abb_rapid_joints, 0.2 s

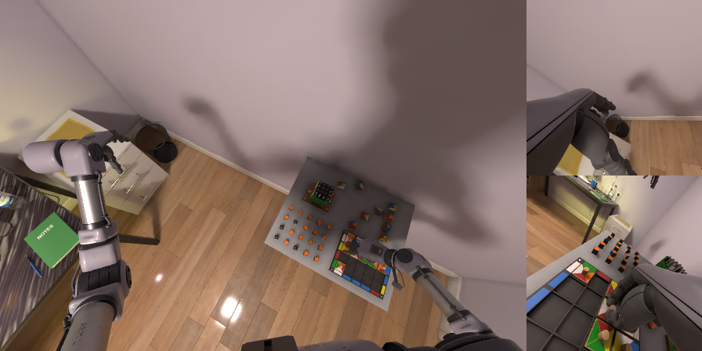R joints -39 42 94 90 -39 -85, 159 -403 29, -1 3 -100, 61 79 2, 4, tips 15 37 124, 21 57 125, 5 56 125, -12 42 56, -28 40 51. L joints 25 25 93 25 -81 1, 592 424 338, 0 0 -100, -100 0 0, 96, tips 15 12 123, 26 -105 124, 5 -106 125, -16 -106 122, -40 -102 103. Torso joints 719. Base. Camera 215 -8 946, 36 -5 -93, -14 -99 0
T_ROB_R: MoveAbsJ [-39.3,41.7,93.7,89.7,-38.9,-84.8], vmax, fine, tool0;
T_ROB_R: g_MoveTo 4.2;
T_ROB_R: Set_thumb [15.1,37.1,123.9];
T_ROB_R: Set_index [21.3,56.5,125.3];
T_ROB_R: Set_middle [5.0,56.0,124.8];
T_ROB_R: Set_ring [-11.7,42.1,56.2];
T_ROB_R: Set_little [-27.7,40.1,50.8];
T_ROB_L: MoveAbsJ [25.3,25.3,92.5,25.0,-80.6,1.1], vmax, fine, tool0;
T_ROB_L: g_MoveTo 96.0;
T_ROB_L: Set_thumb [15.0,12.0,123.1];
T_ROB_L: Set_index [25.9,-105.4,124.4];
T_ROB_L: Set_middle [5.0,-106.2,125.3];
T_ROB_L: Set_ring [-16.1,-106.4,121.7];
T_ROB_L: Set_little [-39.7,-102.0,103.2];
Set_torso [719.0];
Set_base [0.0,0.0,0.0];

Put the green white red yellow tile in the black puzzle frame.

T_ROB_R: MoveAbsJ [-39.4,41.7,93.7,89.8,-38.9,-84.8], vmax, fine, tool0;
T_ROB_R: g_MoveTo 6.4;
T_ROB_R: Set_thumb [15.1,35.8,124.2];
T_ROB_R: Set_index [21.3,57.9,125.4];
T_ROB_R: Set_middle [5.0,57.3,125.0];
T_ROB_R: Set_ring [-11.6,42.2,56.1];
T_ROB_R: Set_little [-27.3,39.3,51.3];
